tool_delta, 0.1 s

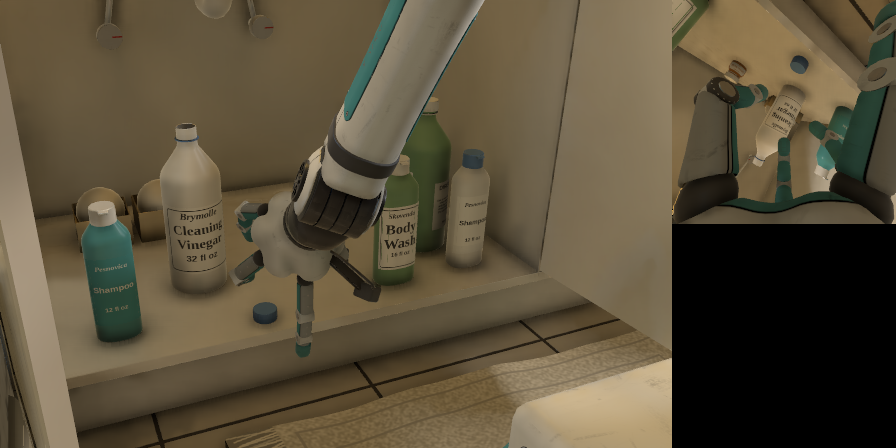R -69 406 766, -29 64 71, -96 -23 -18, 70, tips 0 -43 146, 112 -36 130, 25 35 146, -25 35 146, -113 -36 130. Camera 657, 0 42 91, 100 -1 0

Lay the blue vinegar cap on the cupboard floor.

R499499498500500500500t500500500i499500500m500500500r500500500l500500500
